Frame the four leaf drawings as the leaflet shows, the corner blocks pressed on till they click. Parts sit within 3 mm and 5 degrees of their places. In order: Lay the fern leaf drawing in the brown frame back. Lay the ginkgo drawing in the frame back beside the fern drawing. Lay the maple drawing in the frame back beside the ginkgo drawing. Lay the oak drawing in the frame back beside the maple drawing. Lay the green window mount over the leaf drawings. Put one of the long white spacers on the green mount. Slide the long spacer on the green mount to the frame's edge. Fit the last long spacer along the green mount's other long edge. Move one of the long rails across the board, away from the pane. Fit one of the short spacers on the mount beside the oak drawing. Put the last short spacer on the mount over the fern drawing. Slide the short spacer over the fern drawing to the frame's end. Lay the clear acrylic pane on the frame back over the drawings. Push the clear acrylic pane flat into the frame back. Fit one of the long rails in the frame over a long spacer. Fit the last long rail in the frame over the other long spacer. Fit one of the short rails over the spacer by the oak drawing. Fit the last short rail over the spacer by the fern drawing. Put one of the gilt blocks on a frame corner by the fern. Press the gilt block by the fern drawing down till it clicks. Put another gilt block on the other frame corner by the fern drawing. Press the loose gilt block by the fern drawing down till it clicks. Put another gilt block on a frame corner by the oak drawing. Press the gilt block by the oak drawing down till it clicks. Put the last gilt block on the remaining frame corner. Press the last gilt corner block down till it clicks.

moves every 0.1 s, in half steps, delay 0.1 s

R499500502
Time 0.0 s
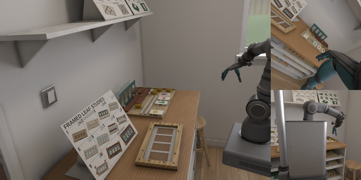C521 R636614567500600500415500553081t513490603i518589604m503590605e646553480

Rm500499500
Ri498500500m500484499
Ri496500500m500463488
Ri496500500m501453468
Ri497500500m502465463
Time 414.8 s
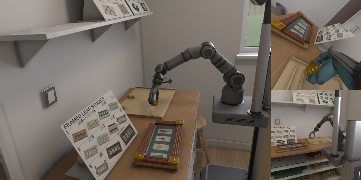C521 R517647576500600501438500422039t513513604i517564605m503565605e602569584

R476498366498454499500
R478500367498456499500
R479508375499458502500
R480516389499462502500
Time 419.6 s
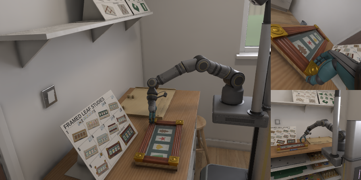C521 R512659540500600500475500403044t512510604i517567605m503567605e590586573

Rt500496500
Rt500498500
hold
R499490502
R498474504500502500500
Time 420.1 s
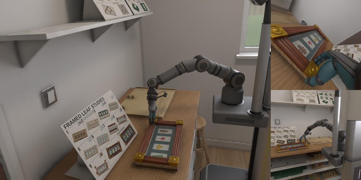C521 R512659540500600500475500403052t512507604i517571605m503571605e590586573

R500466513
R506472528
R510484541
R514494548
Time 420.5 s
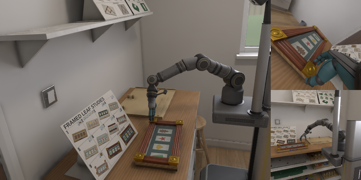C521 R512655543500600500474500403052t512507604i517571605m503572605e590585574

R513504540
R510510525501500498500
R505516512
R502520505
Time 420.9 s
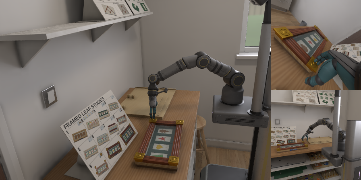C521 R514655548500600500474500403052t512507604i517571605m503572605e592582577

R501522503
R501526503
R501528503m501500501
hold
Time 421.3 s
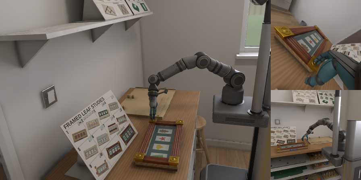C521 R514656548499600499474499404052t512507604i517571605m503572604e591583577

R501514503i501500500
R501494503
R498484495
R493480478i500500501
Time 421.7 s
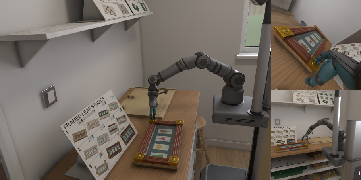C521 R514656549500600499474499404052t512507604i518571605m504572605e591583578

R490482463
R487492455
R490504463
R494514477
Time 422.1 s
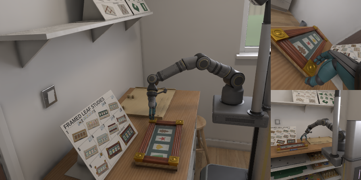C521 R512654543501600500474501404052t512507604i518572606m504572606e591584575

R497522492
R500526500i500500499
R501524503
hold
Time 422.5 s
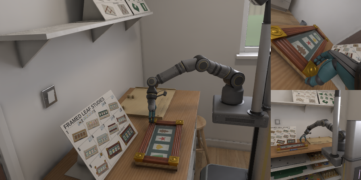C521 R512658541501600501474501403052t512507604i518571605m504572606e590586574

hold
hold
Rt500503500i500496500m499497500
Rt500505500i500494500m500495500
Rt500505500i500494500
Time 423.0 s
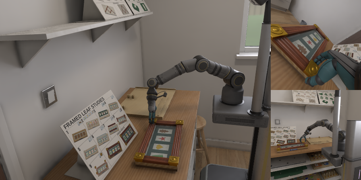C521 R512659541500600500474500403050t512508604i518570605m504571605e589587574

Rt500505500i500495500m500495500
Rt500504500i499500500m500495500
Rt500504500i500501500m500495500
Rt501503500i500498500m500499500
Rt501510499i500491499m500497499
Rt501518496i499487498m500493498
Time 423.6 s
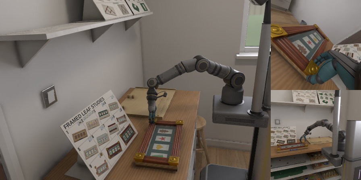C521 R512659541500600500474500403041t513513605i518566605m504567605e589587574

Rt501520496i499487498m500492498
Rt502520496i500486498m500491499
R499498502i500485498
R499496502
Rm500492498
R501496503
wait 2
Rt501516497i499490498m500494498
Rt500505500i500496500m500498500
Rt500499500i500501500m500501500
Rt500499500i500501500m500501500
Rt500498500i500502500m500502500
Rt500498500i500502500m500502500
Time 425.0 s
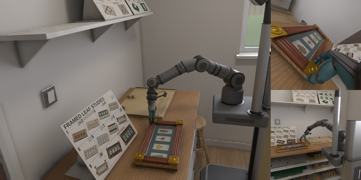C521 R512659541501600500474501403043t513512605i518567606m504568606e589587574

Rt500494500i500505500m500505500
hold
hold
hold
R501494503
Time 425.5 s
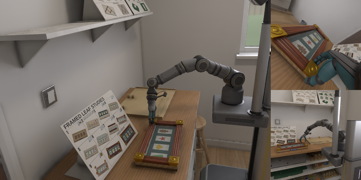C521 R512659541501600500474501404053t513507605i518572606m504573606e589587574

R503472504
R509446505
R536424509e539438498
R565416518e564412502
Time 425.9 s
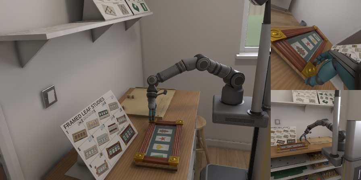C521 R512653541500600500474501403054t513506605i518572606m504573606e590585574

R591412524
R601414527
R604418526
R597424525
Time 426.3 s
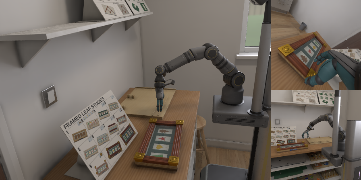C521 R526639545500600500473500404054t513506605i518572606m504573606e603569575

R581438521
R563454517
R537474510
hold
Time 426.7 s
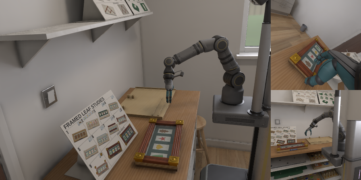C521 R540629548500600500474500404054t513506605i518572606m504573606e617559578

R505496503
R501498503
hold
hold
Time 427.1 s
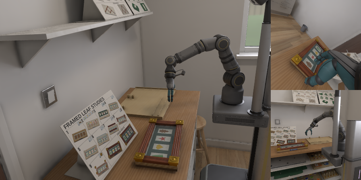C521 R541629548500600500474501404054t513506605i518572606m504573606e619558579

hold
hold
hold
hold
